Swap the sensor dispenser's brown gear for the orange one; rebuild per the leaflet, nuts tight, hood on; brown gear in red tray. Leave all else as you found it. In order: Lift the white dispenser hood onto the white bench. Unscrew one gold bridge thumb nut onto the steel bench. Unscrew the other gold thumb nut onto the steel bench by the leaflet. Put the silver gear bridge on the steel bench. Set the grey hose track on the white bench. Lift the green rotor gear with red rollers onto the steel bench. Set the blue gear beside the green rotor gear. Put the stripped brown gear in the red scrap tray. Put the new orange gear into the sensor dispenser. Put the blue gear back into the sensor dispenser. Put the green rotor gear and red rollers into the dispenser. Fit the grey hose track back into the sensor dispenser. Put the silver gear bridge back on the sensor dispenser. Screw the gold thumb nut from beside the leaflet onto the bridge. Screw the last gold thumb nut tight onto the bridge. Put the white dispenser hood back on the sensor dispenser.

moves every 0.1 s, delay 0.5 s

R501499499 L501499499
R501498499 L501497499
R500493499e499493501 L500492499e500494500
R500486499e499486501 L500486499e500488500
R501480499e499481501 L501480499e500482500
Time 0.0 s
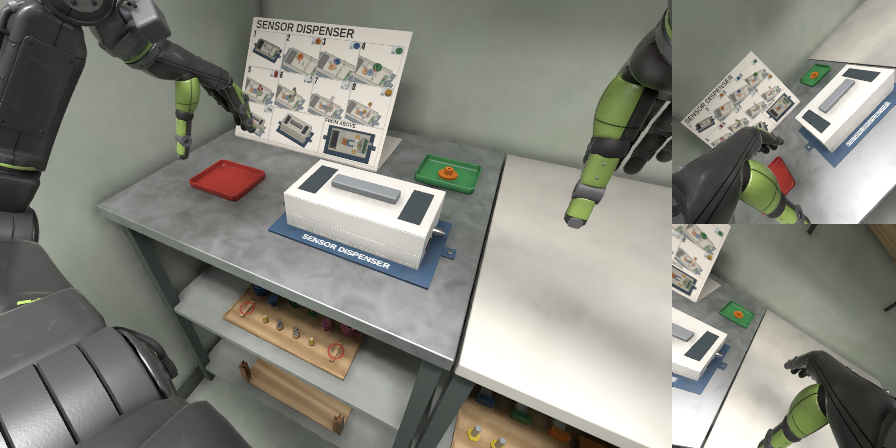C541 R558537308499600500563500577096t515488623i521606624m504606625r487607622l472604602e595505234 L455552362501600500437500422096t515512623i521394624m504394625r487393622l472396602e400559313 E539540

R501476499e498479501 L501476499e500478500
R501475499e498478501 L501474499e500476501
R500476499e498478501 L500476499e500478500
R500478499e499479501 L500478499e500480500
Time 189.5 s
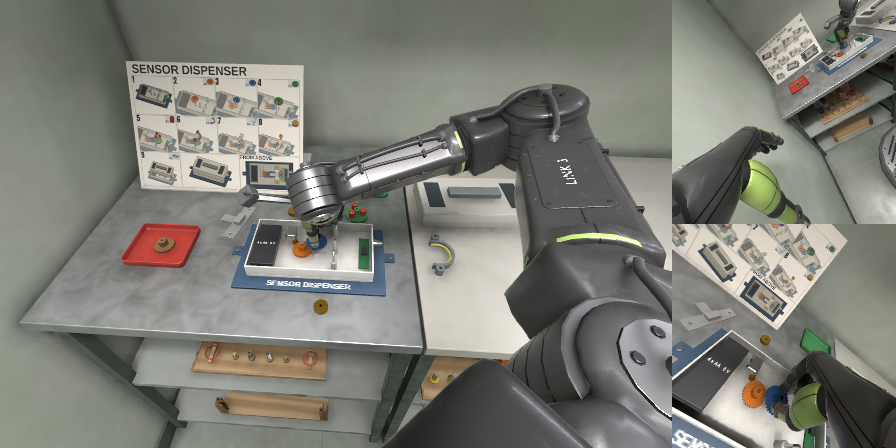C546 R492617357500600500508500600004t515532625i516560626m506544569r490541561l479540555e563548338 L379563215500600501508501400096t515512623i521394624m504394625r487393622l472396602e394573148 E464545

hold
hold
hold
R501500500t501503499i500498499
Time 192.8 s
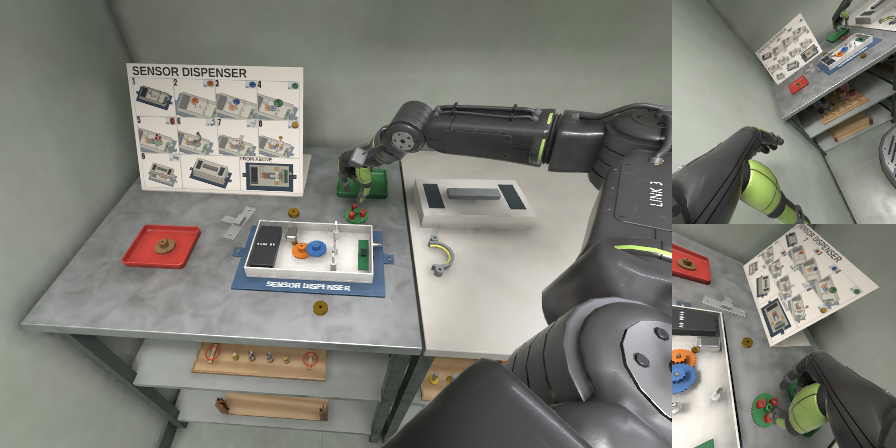C546 R513615386500600499433501575014t515526625i515568626m507543574r490540566l479540559e589549325 L379564215500600501508501400096t515512623i521394624m504394625r487393622l472396602e394573148 E464545

hold
hold
hold
hold
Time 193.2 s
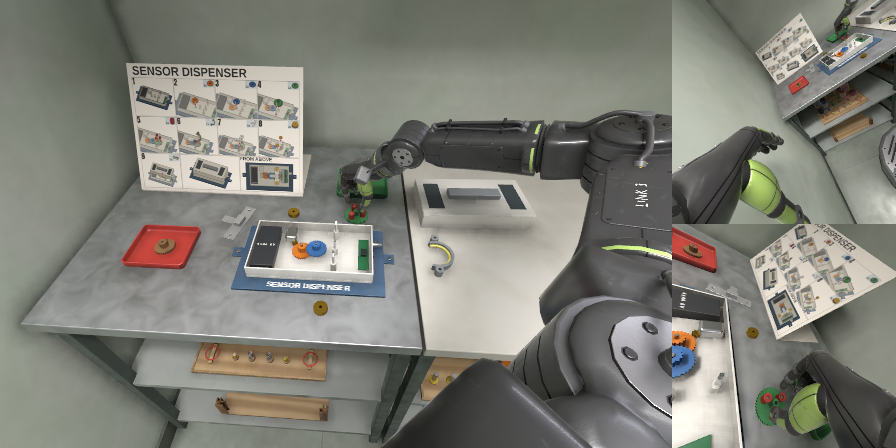C546 R513622387500600500431500573014t515526625i515568626m507543574r490540566l479540559e587551326 L379564215500600501508501400096t515512623i521394624m504394625r487393622l472396602e395573148 E464545

R500499499
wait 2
Rt500504500i500496500
Rt500506499i500494499
Rt500502500i500497500
Rt500507498i501492498r500500499
Rt499500500i500499500r499500500
Rt500506498i501494498r500500499
Rt500498501i500502501r500501500
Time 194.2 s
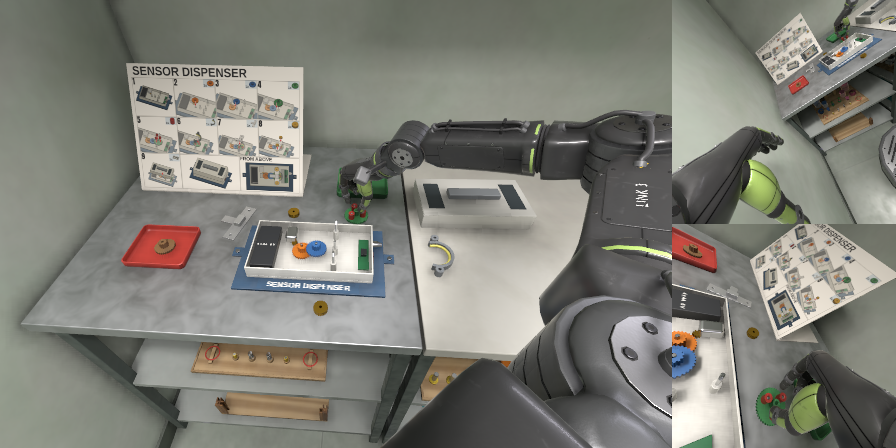C546 R513622386500600500431500573013t515527625i515567626m507543574r490540566l479540559e587551326 L379564215500600501508501400096t515512623i521394624m504394625r487393622l472396602e395573148 E464545

R500502498t501505499i501495499
R501505497500499500500t500498501i499503501
R501508497
R501509498
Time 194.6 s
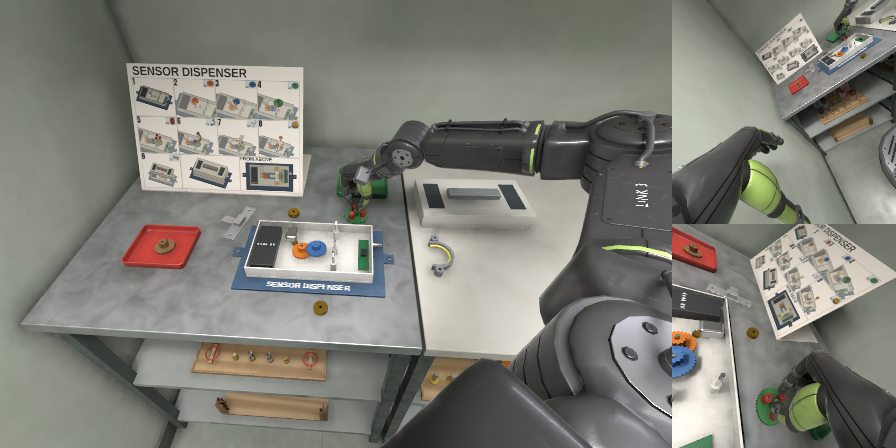C546 R513622386500600500431500573004t515533624i516560625m507543574r490540566l479540559e587551326 L379564215500600501508501400096t515512623i521394624m504394625r487393622l472396602e395573148 E464545

R500508499
R500507500
R500505500
hold
hold
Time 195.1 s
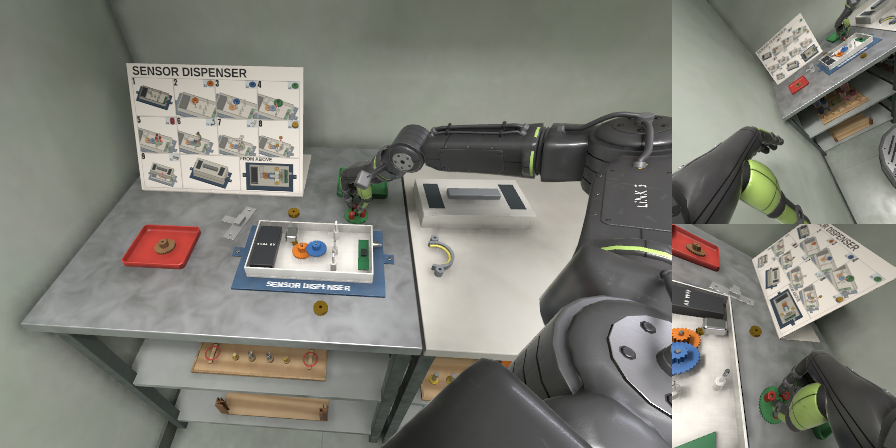C546 R513624386500600500431500572002t515534624i516559625m507543574r490541566l479540559e587551326 L379564215500600501508501400096t515512623i521394624m504394625r487393622l472396602e395573148 E464545

Rt500502500i500498500
Rt500505500i501496500
Ri501495500
R500499500t500505500i501495500
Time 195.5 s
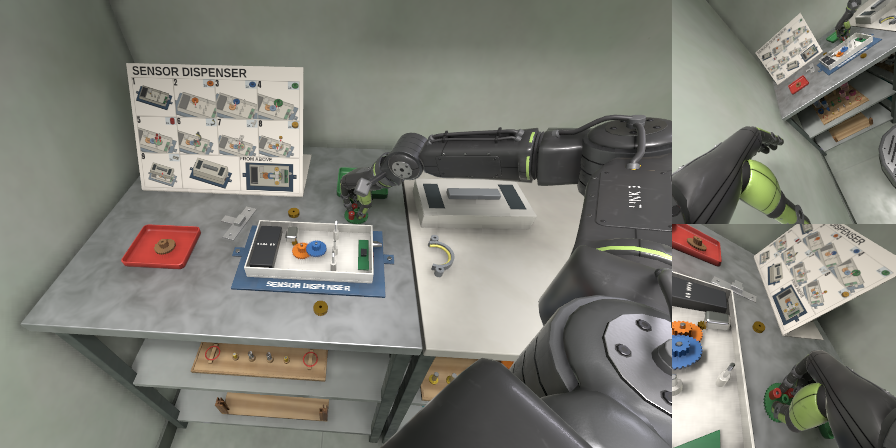C546 R513628385500600500431500572005t515532624i515561625m507543574r490541566l479540559e587552326 L379564215500600501508501400096t515512623i521394624m504394625r487393622l472396602e395573148 E464545

Rt500504500i500495500
Rt500503499i500497499
Rt500505498i500496498m500500497r500500497l500500498
R500497500t500504498
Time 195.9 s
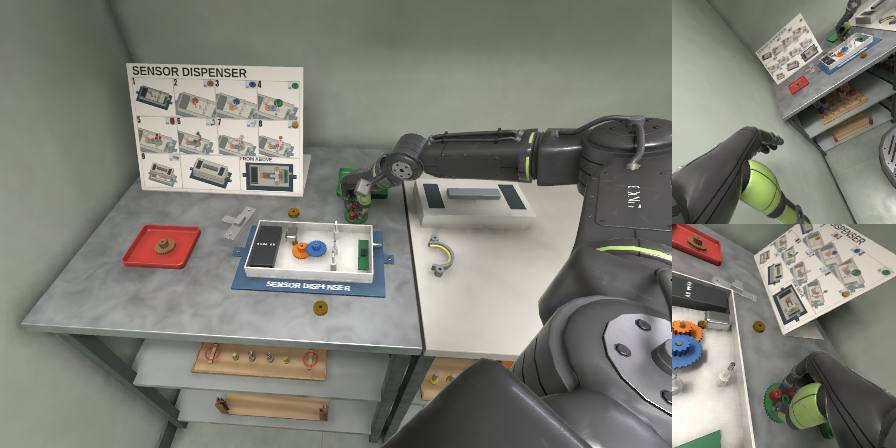C546 R513628385500600500431500572002t515534624i516559625m507543574r490541566l479540559e587552326 L379564215500600501508501400096t515512623i521394624m504394625r487393622l472396602e395573148 E464545

R500493500t500506499i501494499m500500497r500500497l500500497
R500482500i501494499m500500497r500500497
R501470499r500501498l500500498
R499460495500499500500
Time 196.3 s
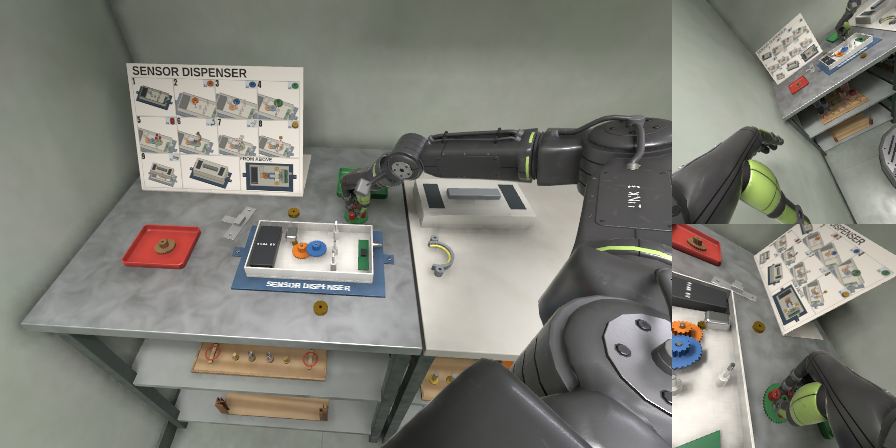C546 R513628385500600500431500572000t515537625i516556626m507543574r490541566l479540559e587552326 L379564215500600501508501400096t515512623i521394624m504394625r487393622l472396602e395573148 E464545

R496456489
R491465476500497500500
R486480463500496500500
R483492456500495500500t501506498i501494498m500500499
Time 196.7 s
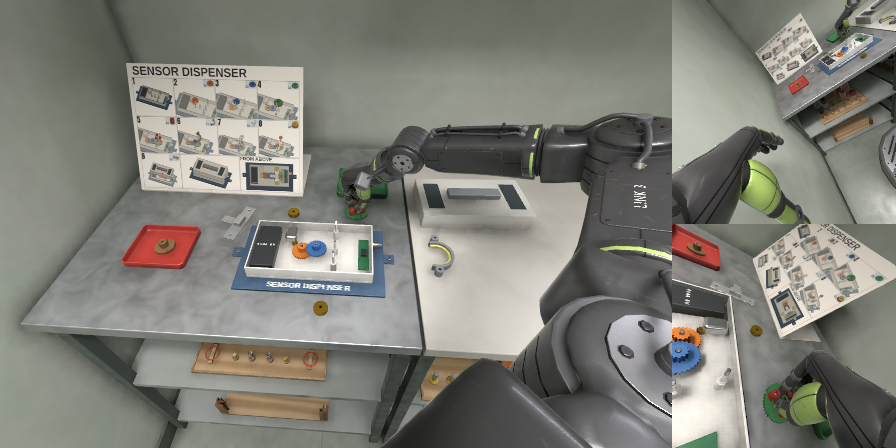C546 R513623385500600500431500572000t515538625i516556626m507544570r490541562l479540556e587551326 L379564215500600501508500400096t515512623i521394624m504394625r487393622l472396602e395573148 E464545

R482498453500495499500t501507498i501493498r499500499l500501499
R483505455499495499500t501508497i501492497m500500498r499500498
R484512460499495500500l500501498
R489516473i501492497m500501498r500501498e496499503 Le500499500
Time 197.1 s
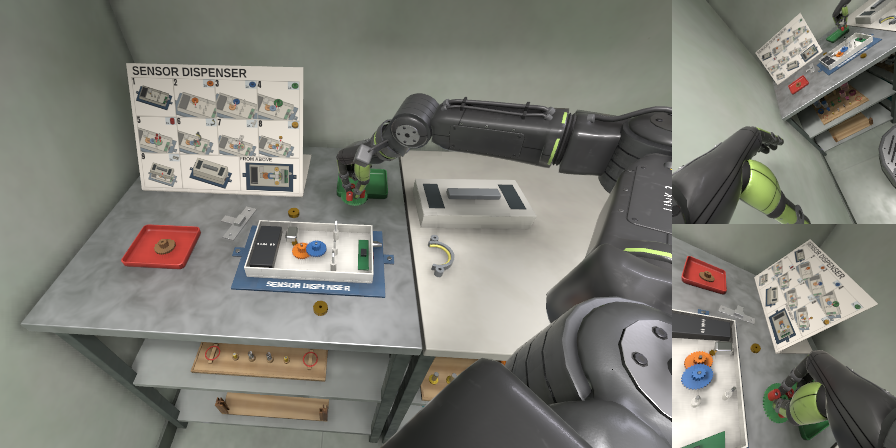C546 R510607378499600500429499570000t515538625i516556626m507544569r490541561l479540555e591549323 L379564215500600501508501400096t515512623i521394624m504394625r487393622l472396602e394573148 E464545

R496517489m500501498
R499511498
R500505500r500500499l501500499
hold
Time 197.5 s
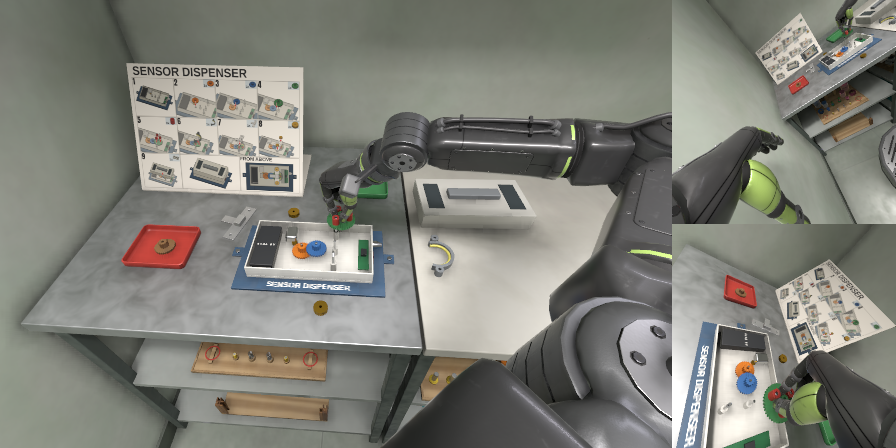C546 R503607361500600501424500565000t515538625i516556626m507544568r490541560l478541554e593549322 L379564215500600501508501400096t515512623i521394624m504394625r487393622l472396602e395573148 E464545

hold
hold
hold
hold
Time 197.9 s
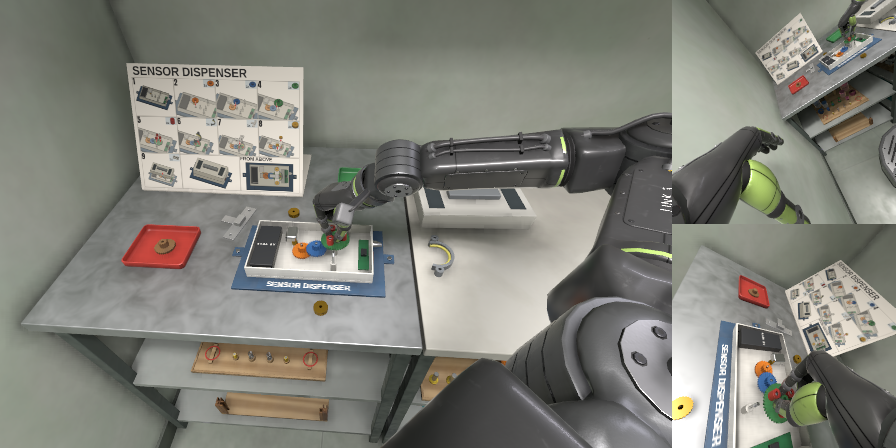C546 R500613354500600500423500564000t515538624i516555626m507545565r490542558l478541553e592549323 L379564215500600501508501400096t515512623i521394624m504394625r487393622l472396602e395573148 E464545

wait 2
R500501502500501500500
R500503503500502500500
R500504502
R500504501
R501505500
R501504500
R501502500t501506498i501494498
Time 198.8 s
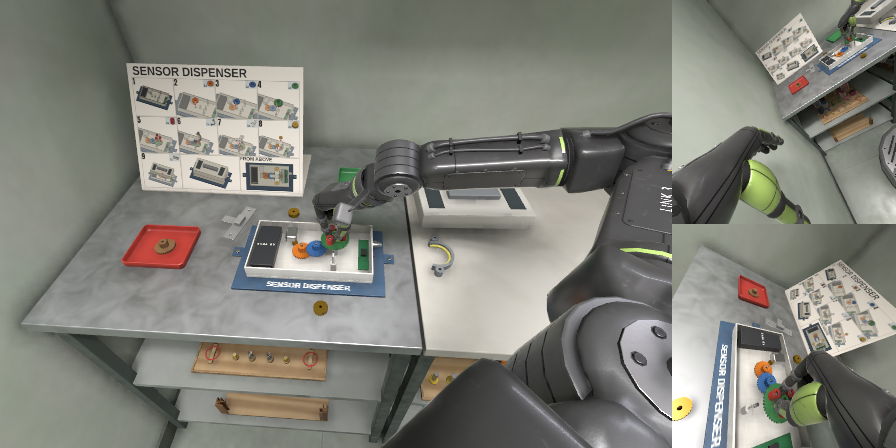C546 R500614354500600500423500564000t515538624i516555626m507545565r490542558l479541552e592549323 L379564215500600501508501400096t515512623i521394624m504394625r487393622l472396602e395573148 E464545

R500500500t501505499i501495499m500499501r500500501l500500501
Rr500500502l500500502
Rm500499502
R500500500
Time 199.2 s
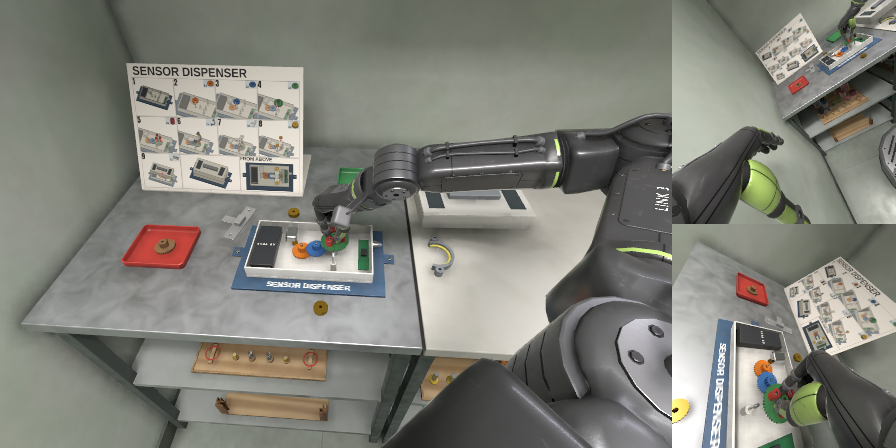C546 R500616355500600500424500565000t515538624i516555626m507545565r490542558l479541552e591550323 L379564215500600501508501400096t515512623i521394624m504394625r487393622l472396602e395573148 E464545

R500504500
R501509500
R501509500
R500507500
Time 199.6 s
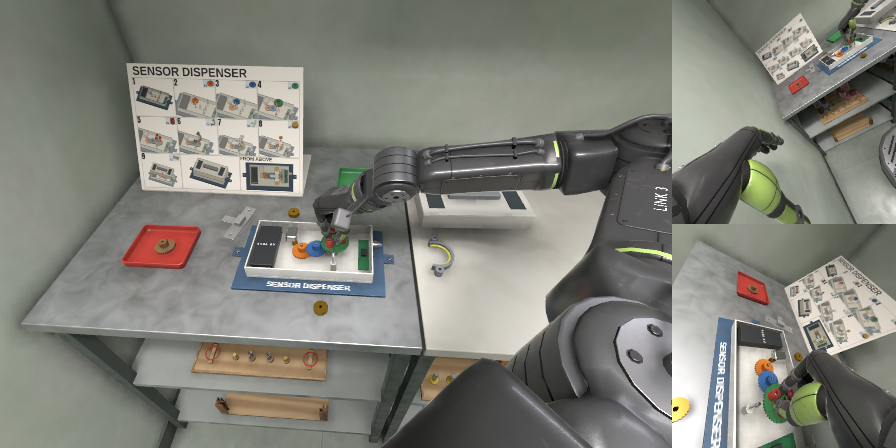C546 R500616355500600500424500565000t515538625i516556626m507544566r490542559l478541553e591550323 L379564215500600501508501400096t515512623i521394624m504394625r487393622l472396602e395573148 E464545

R500504500
hold
hold
R500500500t500503499i500497499
